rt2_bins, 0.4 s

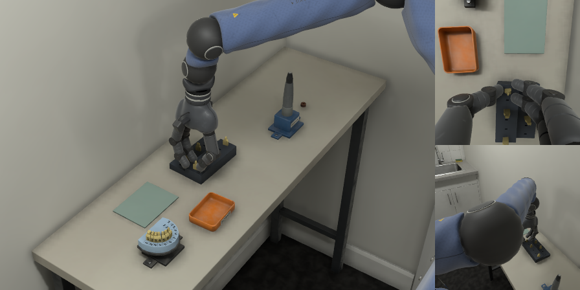R 826 -25 61, 0 8 -100, 98 17 1, 14, tips 0 -20 177, 15 17 178, -15 18 178. Base. Camera -181 795 1126, 59 -52 -62, -67 -75 0

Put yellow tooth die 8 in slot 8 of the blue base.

0 128 128 122 128 128 128 230 128 128 128 128 128 128 128 128 128 128 128 128
